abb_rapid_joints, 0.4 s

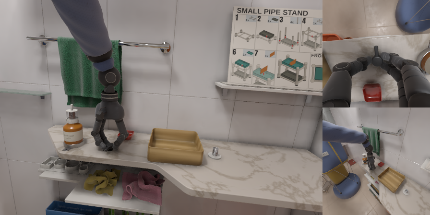R joints 119 1 -113 106 -61 22 37, 627 182 25, 1 0 -100, -92 38 -1, 20, tips 0 -22 176, 15 20 177, -15 21 177. Torso joints 447. Camera 702 -460 345, 17 95 -25, 98 -16 7
MoveAbsJ [119.2,1.4,-112.8,105.9,-61.2,21.7,36.7], vmax, fine, tool0;
g_MoveTo 19.9;
Set_thumb [0.0,-21.7,175.6];
Set_index [15.2,20.5,177.0];
Set_middle [-15.2,21.0,177.3];
Set_torso [447.4];

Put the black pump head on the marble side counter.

MoveAbsJ [119.2,1.4,-112.9,106.0,-61.2,21.5,36.8], vmax, fine, tool0;
g_MoveTo 32.6;
Set_thumb [0.0,-30.4,175.7];
Set_index [15.2,30.0,177.0];
Set_middle [-15.2,30.6,177.3];
